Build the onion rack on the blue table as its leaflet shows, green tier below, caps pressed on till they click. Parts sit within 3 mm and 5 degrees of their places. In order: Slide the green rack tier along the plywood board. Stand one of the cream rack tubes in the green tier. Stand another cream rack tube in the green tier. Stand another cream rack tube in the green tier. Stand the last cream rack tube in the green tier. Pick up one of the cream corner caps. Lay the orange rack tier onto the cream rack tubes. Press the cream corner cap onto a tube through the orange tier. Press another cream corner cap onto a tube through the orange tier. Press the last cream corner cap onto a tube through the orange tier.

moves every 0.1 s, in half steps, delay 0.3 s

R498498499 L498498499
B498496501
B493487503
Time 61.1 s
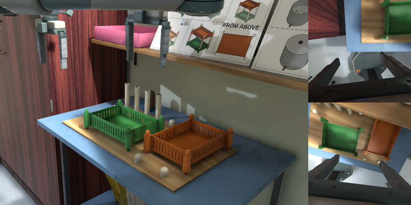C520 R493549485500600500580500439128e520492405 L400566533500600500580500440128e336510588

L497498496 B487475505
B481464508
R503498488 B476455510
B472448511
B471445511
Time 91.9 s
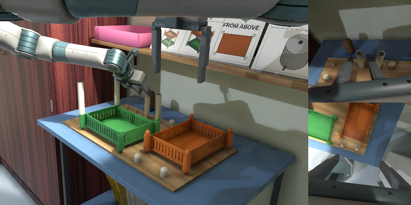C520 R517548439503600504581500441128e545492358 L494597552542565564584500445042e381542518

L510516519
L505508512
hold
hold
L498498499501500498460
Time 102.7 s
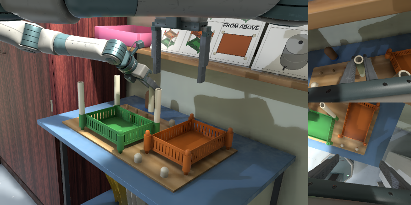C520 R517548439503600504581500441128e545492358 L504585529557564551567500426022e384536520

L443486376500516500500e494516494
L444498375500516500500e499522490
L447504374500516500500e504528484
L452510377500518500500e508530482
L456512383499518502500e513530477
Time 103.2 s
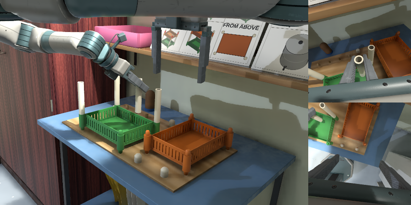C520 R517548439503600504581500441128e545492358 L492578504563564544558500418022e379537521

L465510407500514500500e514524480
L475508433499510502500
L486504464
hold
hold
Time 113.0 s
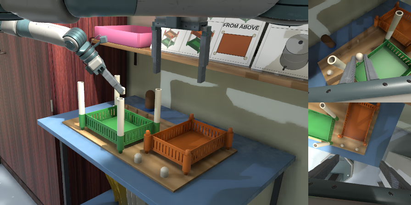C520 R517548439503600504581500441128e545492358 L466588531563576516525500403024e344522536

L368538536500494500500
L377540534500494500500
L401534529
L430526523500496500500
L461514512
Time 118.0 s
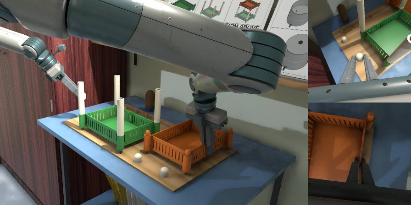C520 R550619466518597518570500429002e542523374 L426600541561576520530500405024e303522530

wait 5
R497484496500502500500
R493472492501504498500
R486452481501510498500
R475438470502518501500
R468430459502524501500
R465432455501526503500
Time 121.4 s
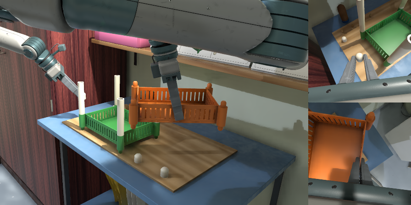C520 R517576436526597500500500400003e545509364 L426600541561576520530500405024e303522530

R381458552500542500500e467410672 Le504500500
R387468570500540500500e453420669
R395476585502536501500e439426661
R406482598502532501500e434452646
R415488606503528499500e429470634
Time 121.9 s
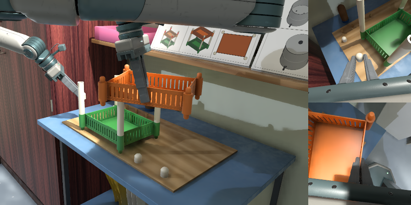C520 R493565439524597491466500406003e543497392 L426599541561576520531500405024e303522530

R423494613504526500500e428490620
R428500616504522500500
R433502619504522500500
R436504618503520499500
R438508614503520499500
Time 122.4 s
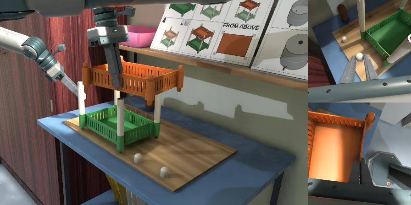C520 R473562460521596484444499417003e529487424 L426600541561576520531500405024e303522530

R442510607504518500500
R455514585504514500500
R470514557505510498500
R486510529
hold
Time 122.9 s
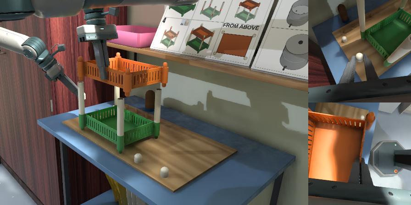C520 R459564486518596481432498427003e512489444 L426600541561576520531500405024e303522530

hold
hold
hold
R501496498501500498500
hold
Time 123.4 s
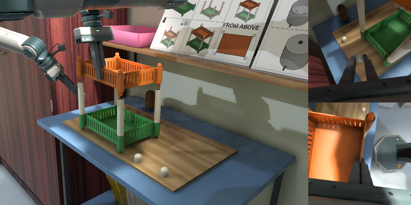C520 R455567493518597482428500430003e507491449 L426600541561576520530500405024e303522530

R501498498
R501504498
R501510498501500498500
R501516498
R501518498
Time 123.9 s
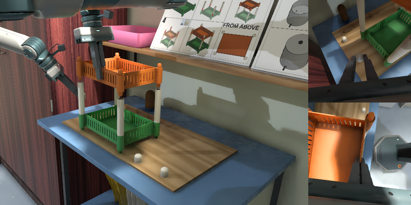C520 R455567494518597482428500430003e506491449 L426600541561576520531500405024e303522530

R502520497
R502520497
R502518497
R501512498
R499506497
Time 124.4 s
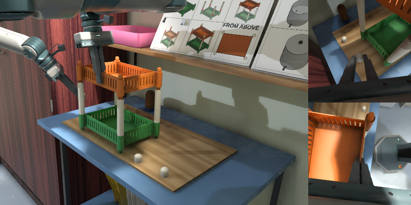C520 R455571494518597481429500430003e506494450 L426600541561576520531500405024e303522530

hold
hold
R500502496500500500528
hold
hold
R501498498
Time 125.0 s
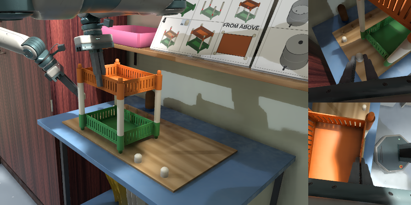C520 R456573494518597482428500430003e506495450 L426600541561576520530500405024e303522530

hold
hold
hold
hold
R503498495
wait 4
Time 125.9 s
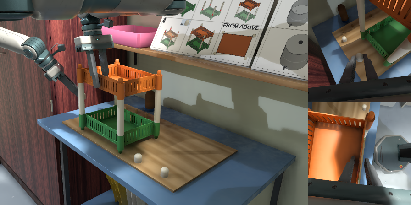C520 R456574494518597481429500430031e506495450 L426600541561576520530500405024e303522530

R497484501
R494464503
R488436509
R487418511 L501496498
R492412509500496500500e484432507 L506484497500498500500
R506416501498492499500e488418500 L514468499500494500500
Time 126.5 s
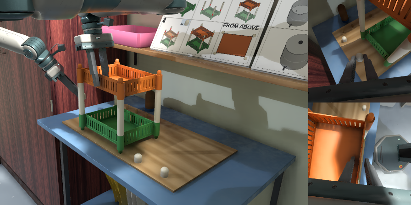C520 R455571494518597482429500430031e506494450 L426600541561576520530500405024e303522530

R536426486497482496500e511422481 L531440499500486500500e531482515
R566436468497474496500e536442461 L544414499500482500500e546474521
R595448453497466496500e557454440 L556392502500478500500e561466525
R612454444496460495500e563440425 L561382502499476502500
R620458441496458495500e567442414 L564376504502476501500
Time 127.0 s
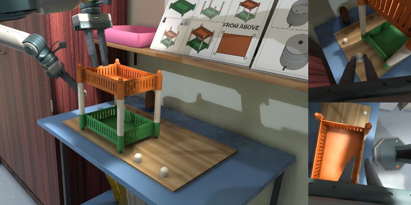C520 R455554496520596482432500427031e504480450 L427595542561576522534500406024e305521531

R620458441497456494500 L563378506502476501500
R618458440497458494500 L564380508500478500500
R617458442497458494500 L572386511500482500500
R611462445497460494500 L584406510500486500500
R601466451497464494500 L591430510500488500500e610460509
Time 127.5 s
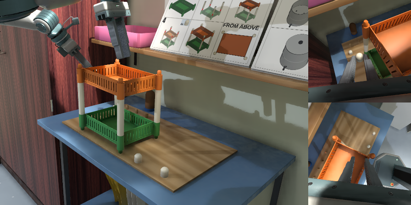C520 R478545485527595487456501410031e518468433 L440571543556576532549500413024e319512536

R576474463498472495500 L582462505500492500500e592478504
R551482474497482496500 L563484503
R524488486499490497500 L536498502
R508494493 L513500501501498498500
R499496497
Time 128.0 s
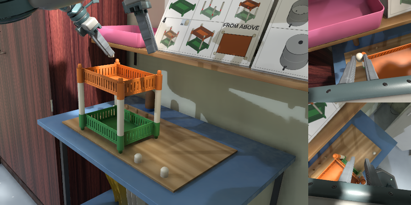C520 R501537474534594494483500402031e531465412 L458553545552577537559499419024e340503539

hold
L499498497
hold
hold
hold
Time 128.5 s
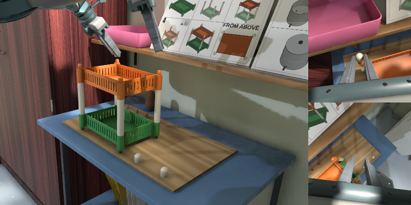C520 R505536473535593496487500401031e533465409 L462553546552577538560499420024e345504539

hold
R496498500
hold
hold
hold
hold
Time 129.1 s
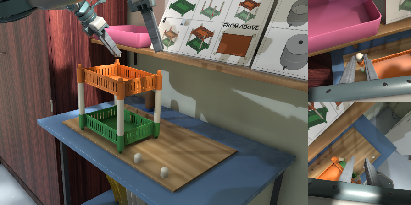C520 R504536473535593495487500401031e533465409 L463553546552577538560499420024e345504539

L497504498
L497512498
L497522498
L497528496
L499530497
L499528497
L499524497
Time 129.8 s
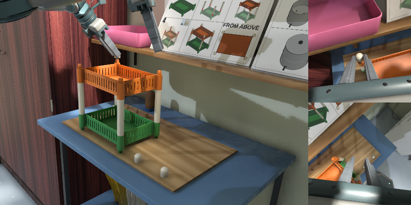C520 R504536473535593495487500401031e532465409 L462555546552577538560500420024e344505539

R499498497 L497522498
L497520498
L498516499
L498504499
L498494499
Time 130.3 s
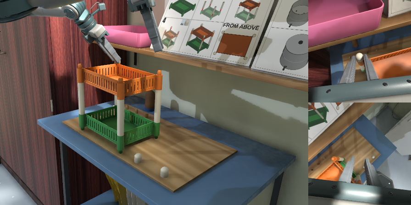C520 R504536473535593496487500401031e532465409 L462560546553576539560500420024e344508538

L499490497
hold
hold
L497492496
hold
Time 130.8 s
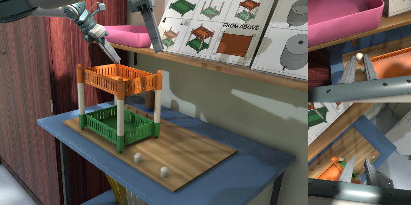C520 R505536473535593495487500401031e532465409 L462560546552577538559500420024e344508538

hold
hold
L498502499
L498506499500500500514
hold
hold
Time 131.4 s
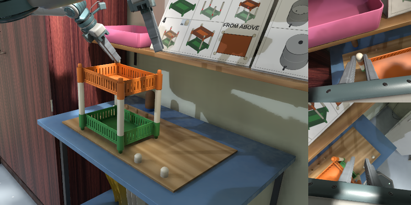C520 R504536473535593495487500401031e532465409 L462559546552577538559500420024e344508538

hold
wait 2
R508498491500498500500 L491486492e496486503
R518496480500496500500 L481474485
R539490463501492498500e522502448 L468460480
R557486447501488498500e528500426 L462460478
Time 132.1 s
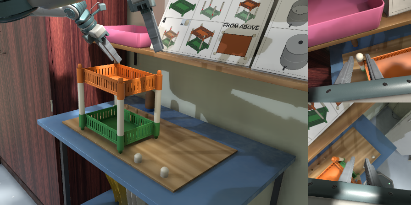C520 R504536473535593495487500401031e532465409 L462560546552577538559500420038e344508538

R574484434499486497500e534502402 L452480491498500503500
R583484425499484497500 L445514508494500506500
R587482423499482497500 L448556528492500509500
R587484423499482497500 L455590543492500509497
R582484427499484497500 L470612550491500511500
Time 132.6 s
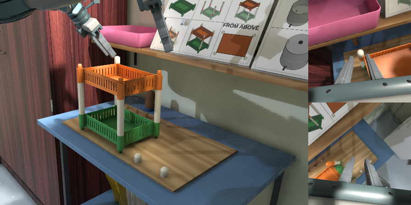C520 R513534465536593498493500400031e537465397 L456554543552577538559500420038e339504539

R577484433499486497500 L485618551492500509500
R560488446499488497500e507514422 L497620551495500509500e517548494
R539490463499492497500 L505622549496500507500e525548491
R519494479 L509622549497500505500e533548491
L511622550497500505500
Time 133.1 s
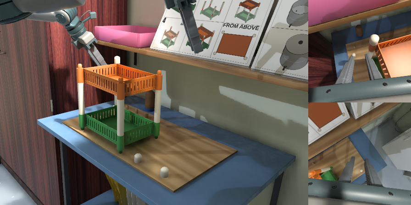C520 R532531450537593503506500400031e543470371 L448572551546582533559499420035e333511538

L514620549497500505500
L516610546
L513588535499498502500
L509562525
L504532514
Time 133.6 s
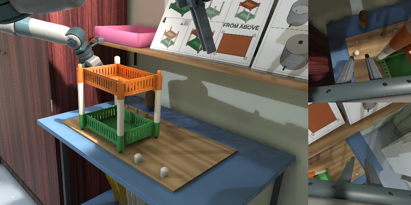C520 R538530445538592504510500400031e543471363 L450599562541586530559500419035e339522536

hold
hold
L499498497500500500500
hold
hold
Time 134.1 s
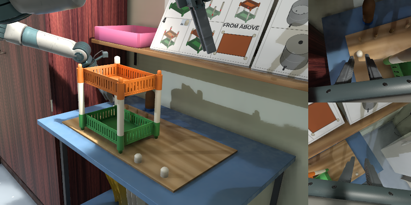C520 R538530445538592504510500400031e543471363 L452612568540587530560500420035e345529534

L503508504
L506518506
L515536511
L519546515e541522489
L519546515
